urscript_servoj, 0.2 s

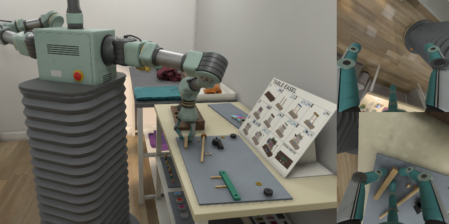R joints 95 105 -133 136 81 -77 135, 179 -445 23, 0 0 -100, 25 -97 0, 32, tips 0 -24 146, 21 12 146, -21 12 147. L joints 105 76 -84 132 -119 129 -78, 321 351 281, -1 0 -100, 0 -100 0, 142, tips 0 82 146, 72 -41 146, -72 -41 146. Torso joints 393. Base. Camera -999 -752 571, 89 30 -33, 33 -94 2
servoj([1.6512, 1.8359, -2.3219, 2.3654, 1.4144, -1.3384, 2.3484]) # right
rq_move(197) # right
set_thumb([0.000, -0.024, 0.146]) # right
set_index([0.021, 0.012, 0.146]) # right
set_middle([-0.021, 0.012, 0.147]) # right
servoj([1.8316, 1.3258, -1.4729, 2.3024, -2.0851, 2.2441, -1.3630]) # left
rq_move(0) # left
set_thumb([0.000, 0.082, 0.146]) # left
set_index([0.072, -0.041, 0.146]) # left
set_middle([-0.072, -0.041, 0.146]) # left
set_torso([0.393])
set_base([0.000, 0.000, 0.0000])

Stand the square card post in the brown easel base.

servoj([1.6516, 1.8345, -2.3216, 2.3634, 1.4156, -1.3374, 2.3473]) # right
rq_move(196) # right
set_thumb([0.000, -0.025, 0.147]) # right
set_index([0.021, 0.012, 0.147]) # right
set_thumb([0.000, 0.083, 0.147]) # left
set_index([0.071, -0.041, 0.146]) # left
set_base([0.000, 0.000, -0.0001])
